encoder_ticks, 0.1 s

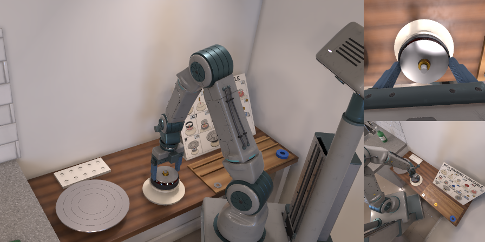R joints 31 24 -19 132 19 25 -12, 304 -274 94, 0 -1 -100, -81 -59 0, 96. Torso joints 536. Base. Camera 326 865 1060, -4 -84 -54, -99 -2 10
2403,2327,1828,3553,2259,2332,1909,96,536,0,0,2048

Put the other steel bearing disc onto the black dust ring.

2411,2338,1838,3555,2268,2319,1901,90,536,0,0,2048
